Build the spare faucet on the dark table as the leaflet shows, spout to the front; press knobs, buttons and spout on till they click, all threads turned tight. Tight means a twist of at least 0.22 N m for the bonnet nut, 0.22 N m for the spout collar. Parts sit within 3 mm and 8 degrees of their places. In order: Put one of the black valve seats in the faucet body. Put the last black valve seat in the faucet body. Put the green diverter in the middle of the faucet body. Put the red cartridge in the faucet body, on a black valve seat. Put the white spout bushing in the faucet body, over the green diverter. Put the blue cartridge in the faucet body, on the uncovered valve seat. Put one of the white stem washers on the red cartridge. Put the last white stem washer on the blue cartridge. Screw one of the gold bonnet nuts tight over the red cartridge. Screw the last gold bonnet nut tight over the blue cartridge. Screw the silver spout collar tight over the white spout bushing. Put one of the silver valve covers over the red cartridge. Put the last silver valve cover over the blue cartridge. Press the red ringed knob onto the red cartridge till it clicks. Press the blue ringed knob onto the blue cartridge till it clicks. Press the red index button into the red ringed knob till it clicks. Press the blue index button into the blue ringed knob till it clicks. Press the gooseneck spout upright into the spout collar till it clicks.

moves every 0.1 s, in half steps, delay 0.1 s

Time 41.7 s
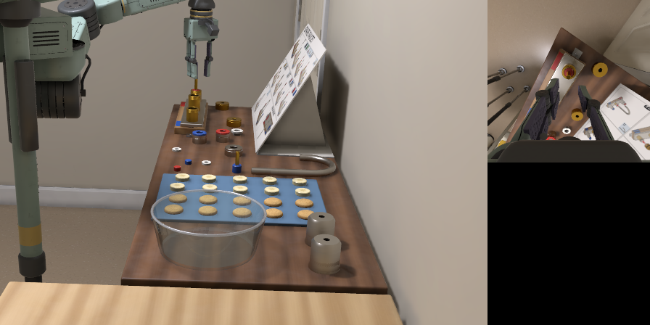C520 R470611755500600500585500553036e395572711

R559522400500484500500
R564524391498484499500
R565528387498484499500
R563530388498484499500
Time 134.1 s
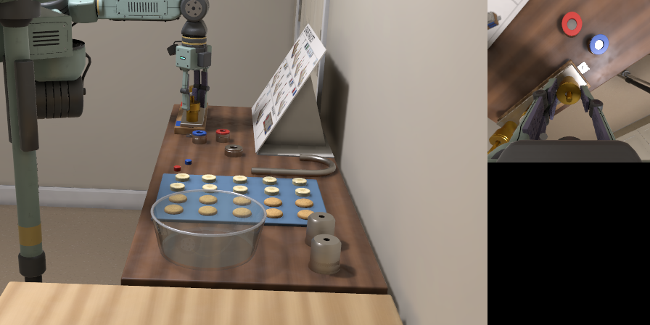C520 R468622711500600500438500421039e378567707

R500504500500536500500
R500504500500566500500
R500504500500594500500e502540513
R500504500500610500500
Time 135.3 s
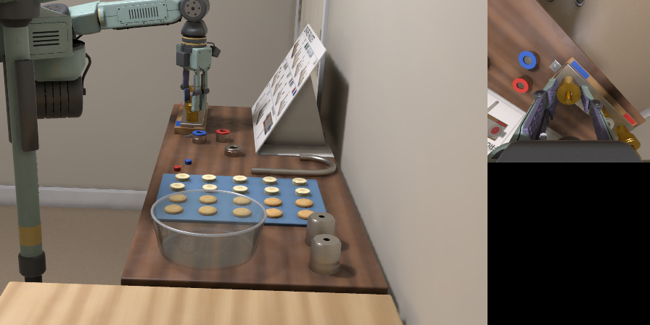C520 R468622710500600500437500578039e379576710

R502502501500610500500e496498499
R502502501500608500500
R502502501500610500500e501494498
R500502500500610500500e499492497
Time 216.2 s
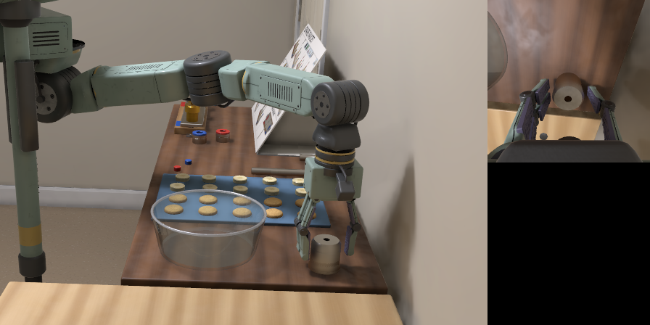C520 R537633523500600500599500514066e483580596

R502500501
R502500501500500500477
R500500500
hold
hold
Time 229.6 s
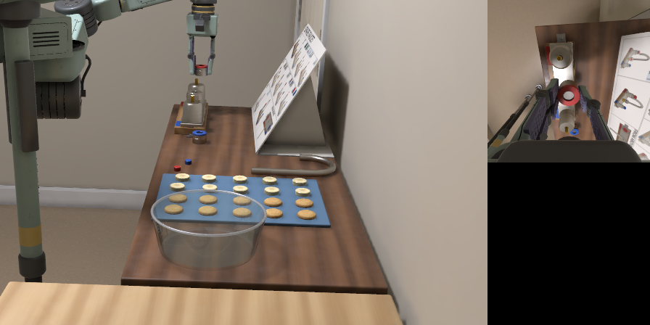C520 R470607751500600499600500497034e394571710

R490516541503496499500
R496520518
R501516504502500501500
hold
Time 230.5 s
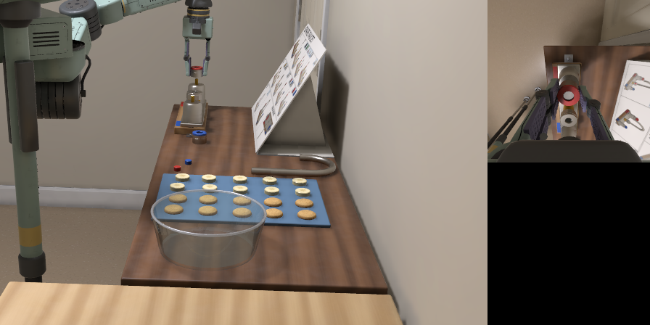C520 R467611761500600500600500501034e395573711

R500512500
R500520500
R500524500
R500522500
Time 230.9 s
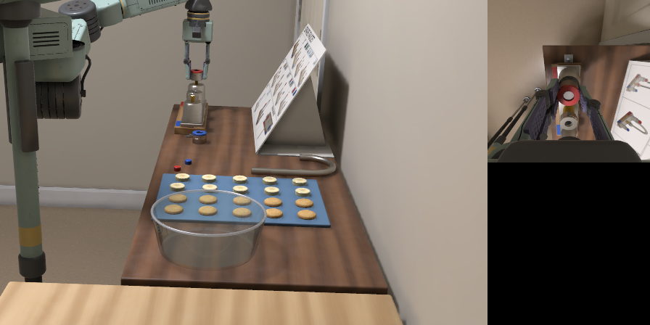C520 R467614761500600500600500501034e395574711

hold
R500506500
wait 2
R500508500
R500516500
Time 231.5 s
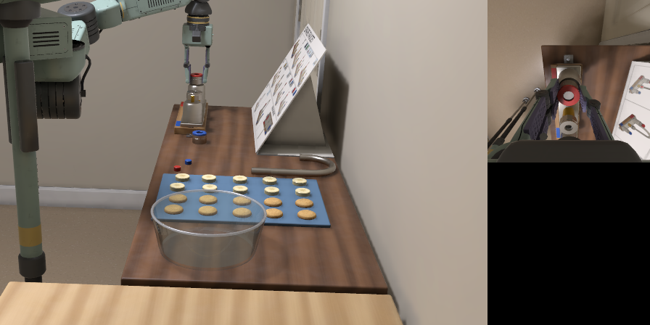C520 R467616761500600500600500501034e394575712

R500522500
R500526500
R500530500
R500530500
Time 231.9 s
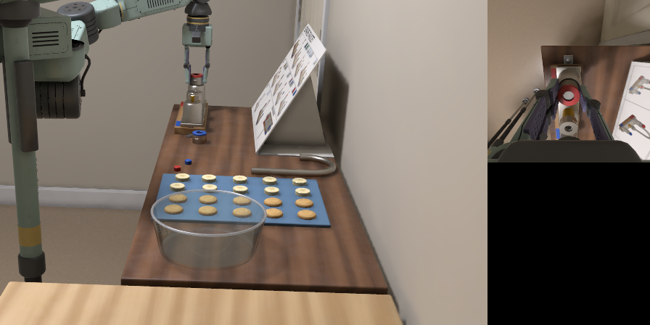C520 R467617761500600501600500501034e394576712

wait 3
R500520500
R500510500
R500504500
R500498500
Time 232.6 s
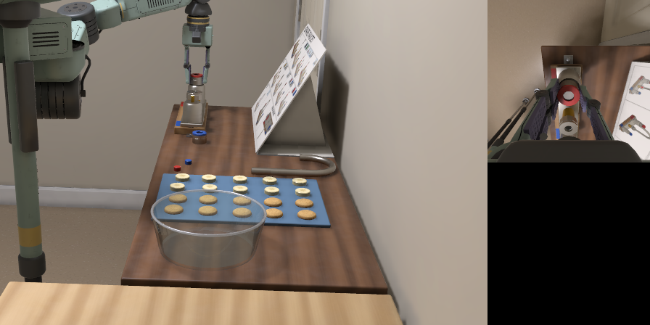C520 R467617761500600501600500501034e394575712

R500496500
hold
hold
R500496500500500500514
hold
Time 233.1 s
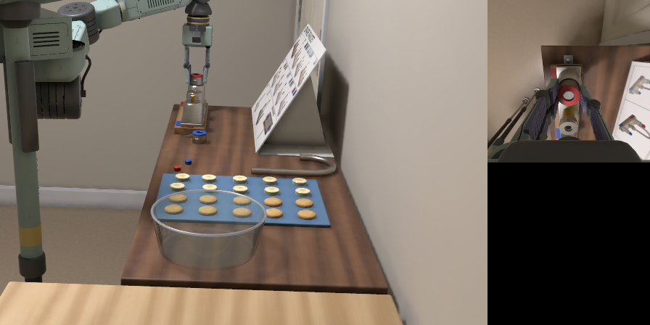C520 R467617761500600500600500501034e394575712

hold
hold
hold
hold
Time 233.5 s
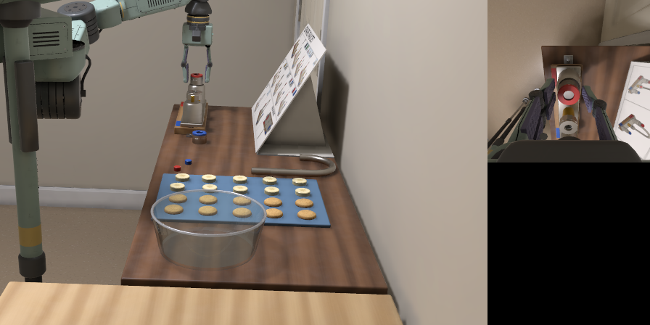C520 R467616761500600500600500501048e394575712

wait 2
R500480500
R501458498
R500442487
R501444473500500500503
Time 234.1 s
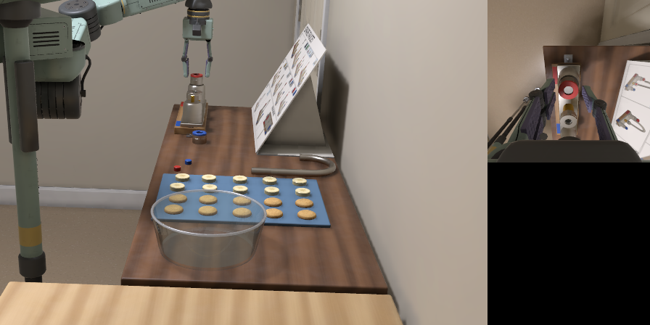C520 R467612761500600500600500501048e395573711

R505458444500500500503
R510476417500500500503
R511498389
R511512372
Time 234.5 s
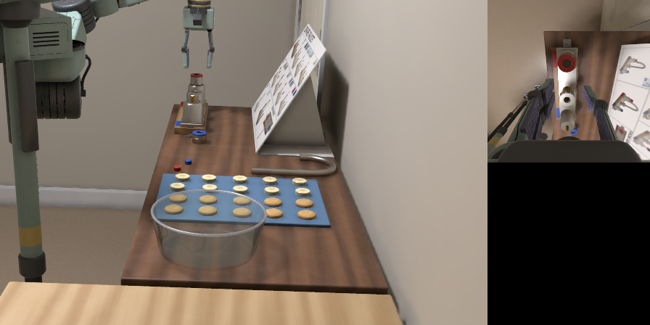C520 R469603748500600501600500501051e392568709

R512520364e465490492
R514524359
R514524363
R514528365
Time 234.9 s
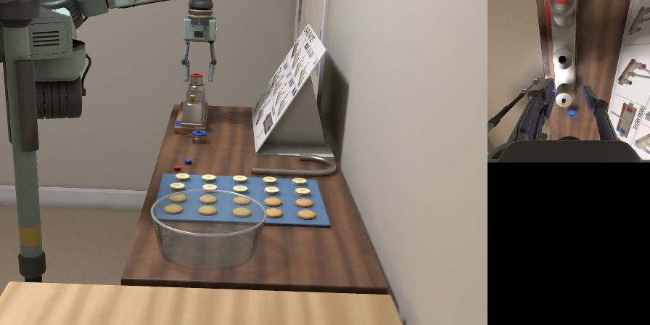C520 R471607720500600502600500501051e384566708

R512534369
R513540378
R510550400
R508554429
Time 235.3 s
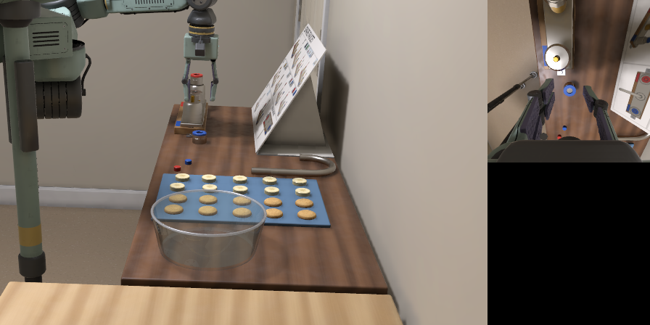C520 R474614694500600502600500501051e384566707

R506552460
R503542484
R499524496
hold
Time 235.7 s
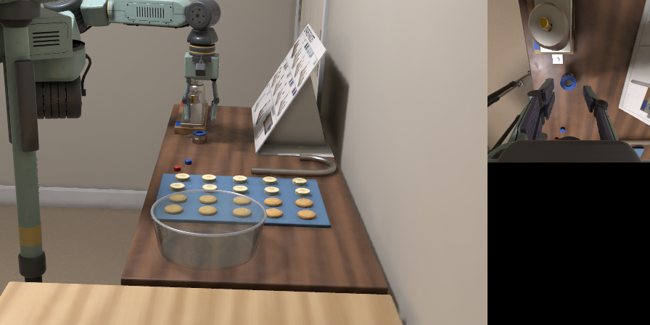C520 R474624687500600501600500501051e387568709

R500502500
hold
hold
hold
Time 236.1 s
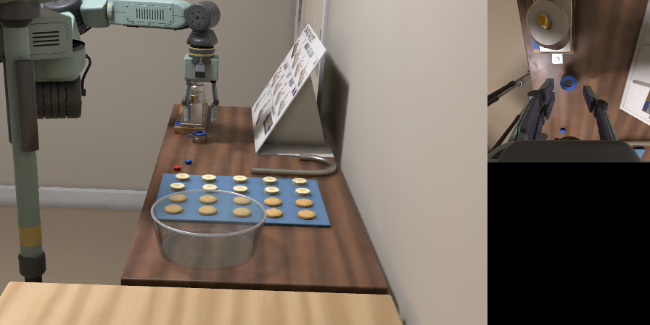C520 R474624687500600500600500501051e387569709

R500514500
R500532500
R500548500
R500552500
R500544500
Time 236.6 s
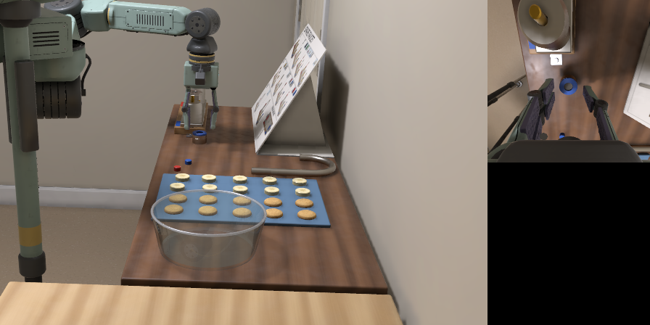C520 R474630687500600500600500501051e387572710

R498530499
R498516499
hold
hold
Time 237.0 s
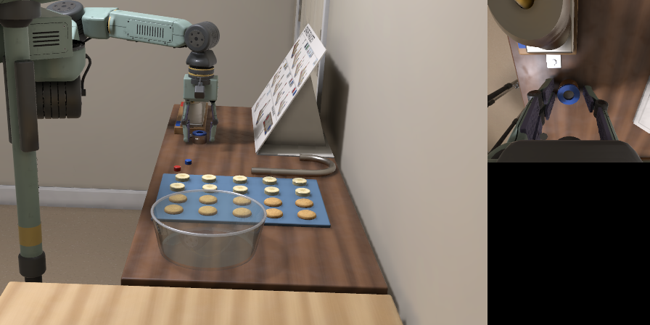C520 R474637687500600500600500501051e387575711

R500500500500500500473
hold
hold
hold
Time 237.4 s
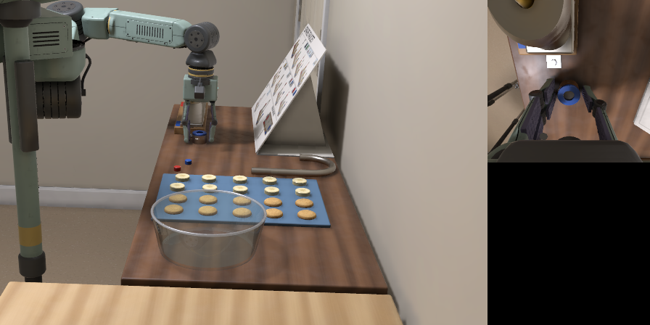C520 R474637687500600500600500501045e387575711

hold
hold
hold
hold
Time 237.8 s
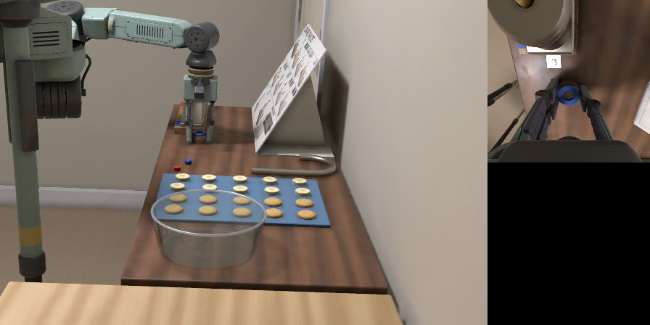C520 R474637687500600500600500501034e387575711

hold
hold
R499480502
R501456503
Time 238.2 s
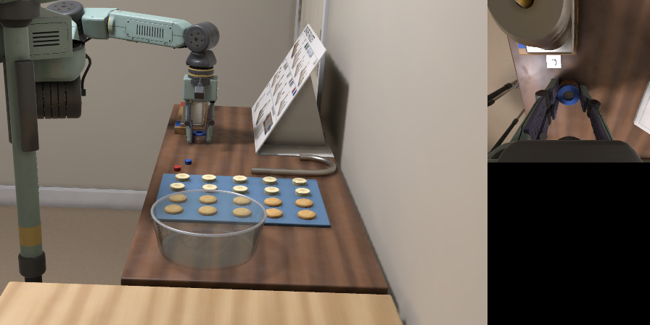C520 R474637687500600500600500501034e387575711

R499428510
R496412518
R490410535
R486420552
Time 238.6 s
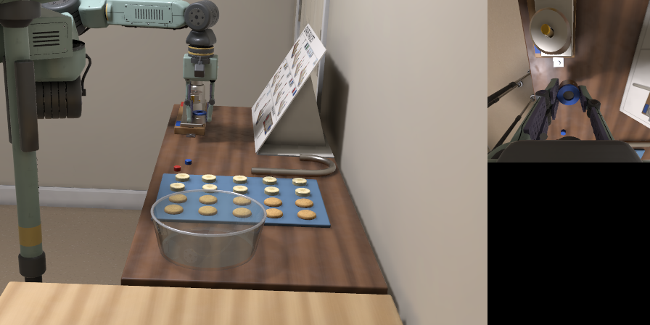C520 R473622690500600500600500501034e385570709

R480438569
R479452577e478488490
R479468573
R483486560
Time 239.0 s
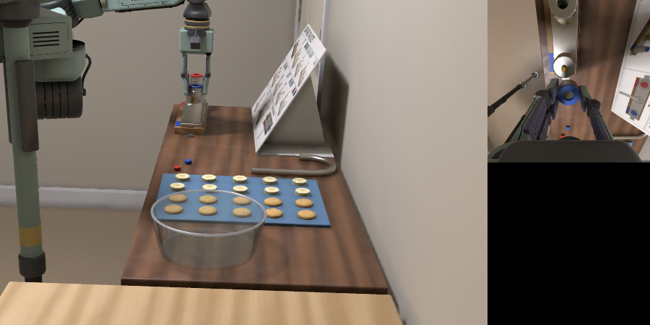C520 R470609704500600500600500501034e381566707

R490506535
R497518514
R499514502
hold
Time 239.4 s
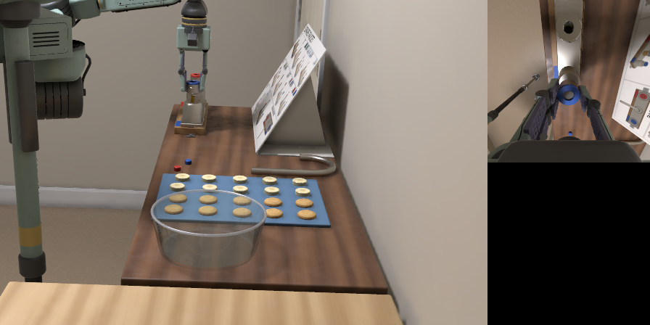C520 R468611710500600500600500501034e379567707

R500500500
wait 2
R500502500
R500506500
R500512500
R500520500
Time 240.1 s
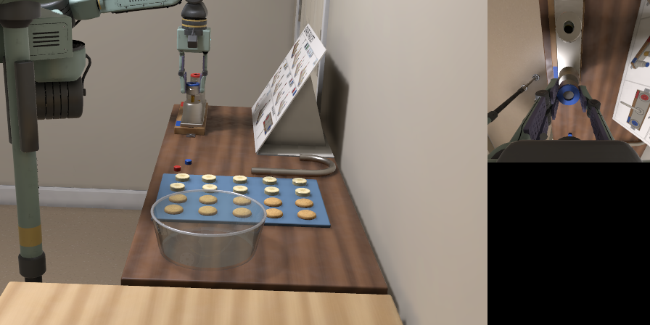C520 R468611710500600500600500501034e379568707

R500524500
R500524500
R500514500
R500506500
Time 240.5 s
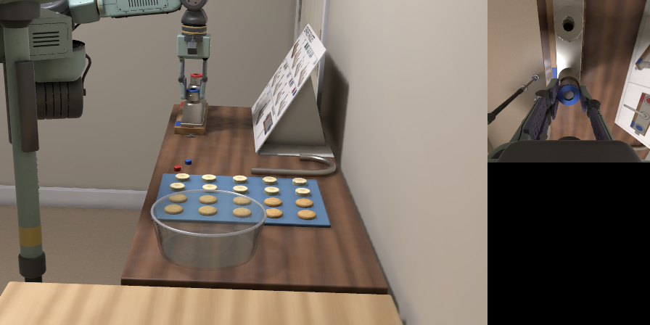C520 R468616710500600500600500501034e379570708

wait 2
R500510500
R500516500
R500522500
R500526500
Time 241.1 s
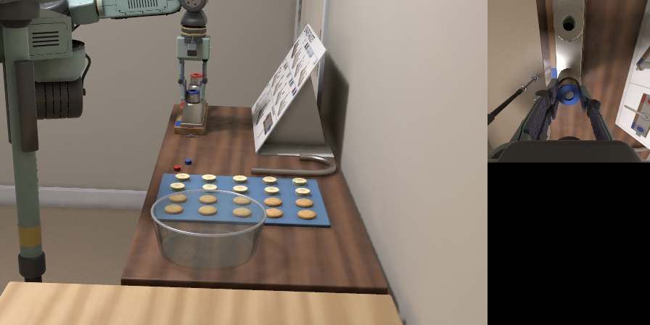C520 R468616710501600501600499501034e378570708

R500528500
R500530500
hold
hold
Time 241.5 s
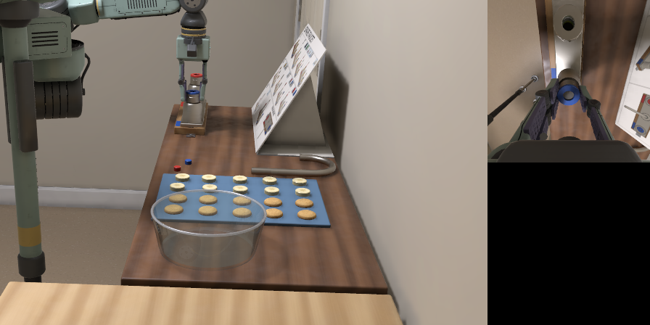C520 R468617710501600501600499501034e378571708

hold
R500520500
R500510500
R500504500
R500498500
R500496500
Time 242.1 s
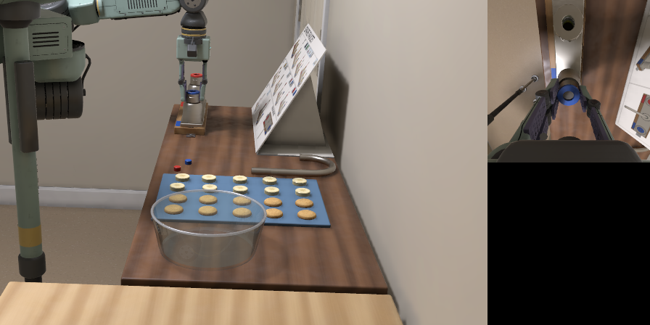C520 R468617710501600501600499501034e378571708

hold
hold
R500496500499500502514
hold
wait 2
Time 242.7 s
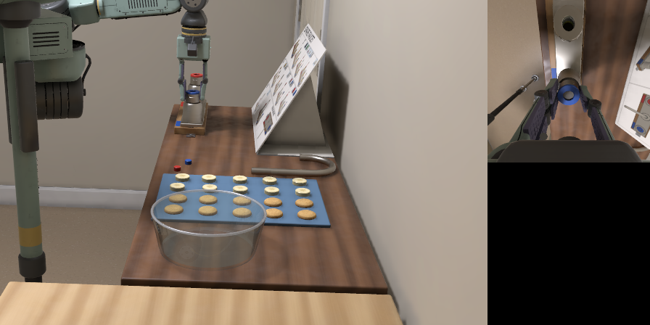C520 R468616710500600501600500501039e379570708

hold
hold
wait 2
R500482500
R498464499
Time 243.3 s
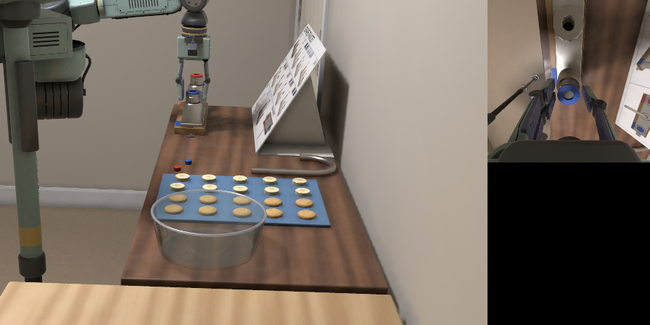C520 R468616710500600500600500501048e379570708

R494456500
R483464500
R458474498
R431484497
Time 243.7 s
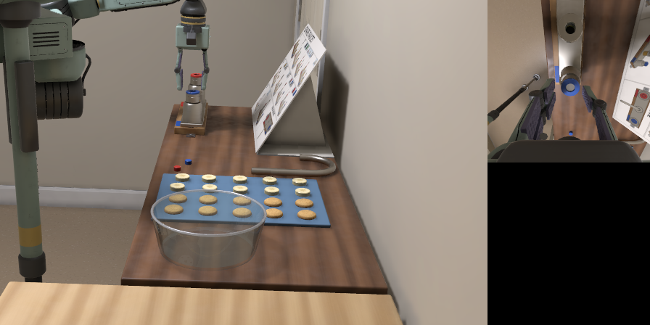C520 R466608710500600500600500501048e378567706

R417492496
R417496496
R436500496
R456502497
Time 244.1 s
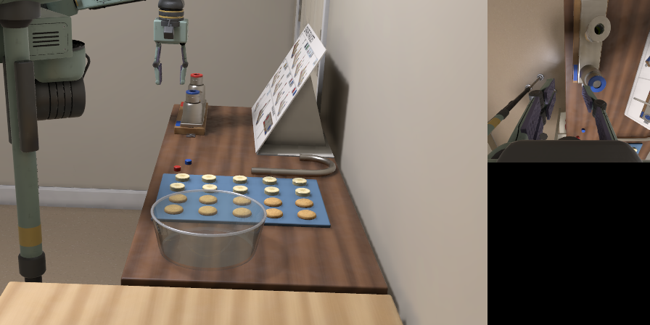C520 R451606710500600501600500501048e364568702

R479502499
hold
R500500500
hold
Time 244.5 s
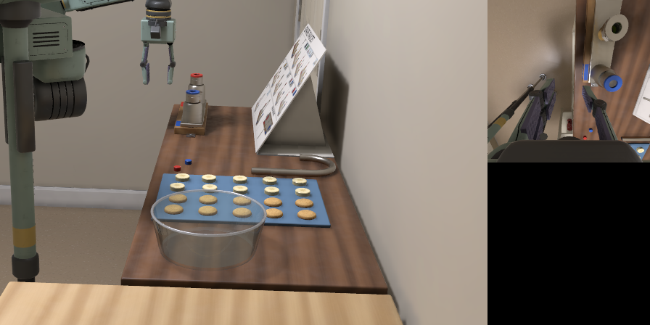C520 R445606709500600500600500501048e359570700

B499501500
B490502500
B477504500
B467506500
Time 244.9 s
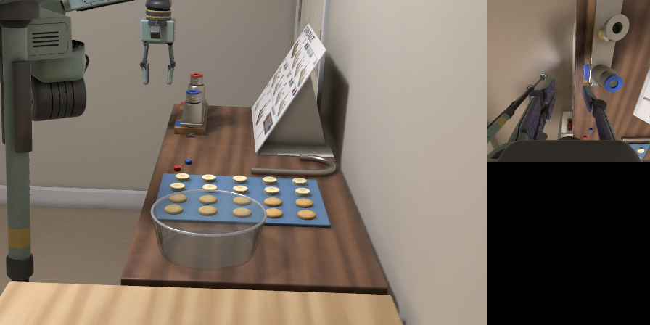C520 R445607709500600500600500501048e358570699

B467506500
B479504500
hold
hold
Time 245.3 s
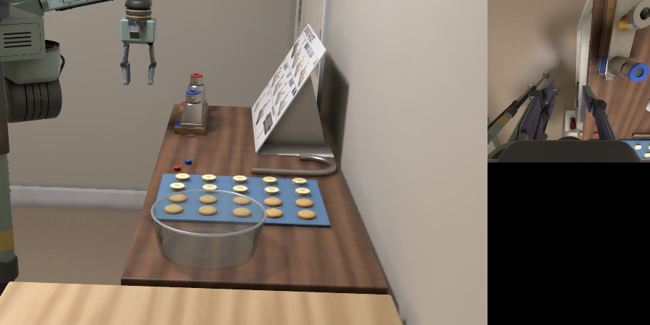C520 R433606703500600500600500501048e347570694

hold
hold
hold
hold
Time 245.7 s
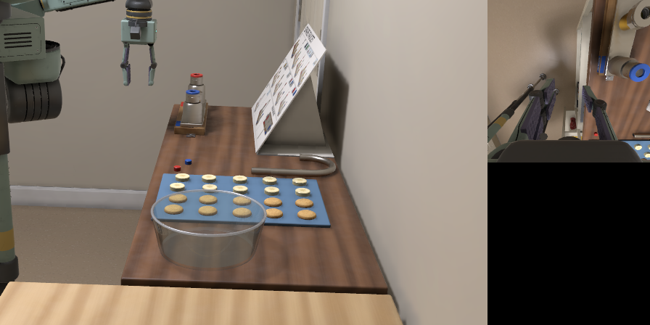C520 R434606703500600500600500501048e347570694

R501502496500500500482
R509504482
R518508462500498500500
R531516435500496500500
